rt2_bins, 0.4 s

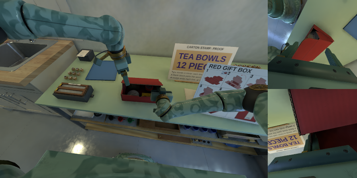R 531 -114 100, 95 1 -31, -1 100 0, 2. L 482 87 221, 6 -13 -99, 93 37 1, 94. Base. Head 6 52. Camera 151 8 540, 62 6 -78, 10 -100 0

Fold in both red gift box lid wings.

0 128 128 128 128 128 128 255 130 82 112 132 153 77 14 128 128 128 128 128
